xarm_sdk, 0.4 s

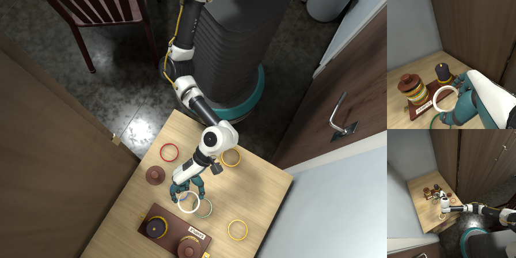R 493 -588 110, 62 -33 -71, -47 -88 0, 43, tips 15 7 124, 15 86 125, 6 44 67, -10 41 59, -21 41 54. Base. Camera 516 -596 1080, -19 15 -97, 59 81 1
arm.set_servo_cartesian([492.6, -587.8, 109.8, -180.0, -44.9, -28.0])
arm.set_gripper_position(381)
arm.move_thumb(15.0, 6.7, 124.2)
arm.move_index(14.9, 86.0, 125.4)
arm.move_middle(6.1, 43.5, 67.1)
arm.move_ring(-9.5, 41.3, 59.5)
arm.move_little(-21.2, 40.8, 53.9)
base.move(0.0, 0.0, 0.0)

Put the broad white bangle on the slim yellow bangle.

arm.set_servo_cartesian([495.4, -685.4, 148.4, -179.7, -44.7, -31.1])
arm.set_gripper_position(250)
arm.move_thumb(15.7, 12.8, 124.2)
arm.move_index(14.8, 80.5, 125.5)
arm.move_middle(6.0, 43.5, 67.0)
arm.move_ring(-9.6, 41.4, 59.2)
arm.move_little(-20.5, 40.0, 54.6)
